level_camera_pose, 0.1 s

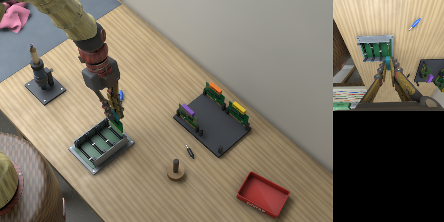R -140 1356 894, 17 96 -22, 73 3 68, 11. Camera 1483, 1 83 55, 100 -1 0
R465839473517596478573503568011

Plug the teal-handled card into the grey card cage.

R465840473518596478573502568000
